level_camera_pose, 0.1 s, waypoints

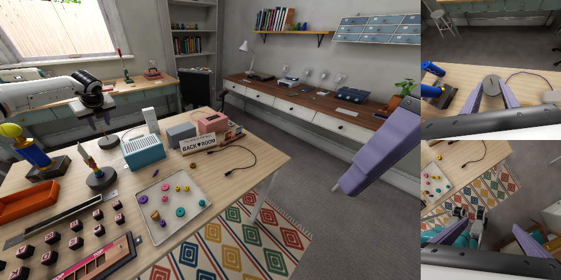R 259 164 105, 0 100 0, 99 0 -11, 128. L -503 342 549, -45 81 37, 64 1 77, 46. Base. Head 6 38. Camera 473, 0 62 79, 100 0 0
R565541276500600500599500489128 L374585387455581537564501577046 B500500500 E500500

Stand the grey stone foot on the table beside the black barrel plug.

L373588388455581537564501577046 E497500
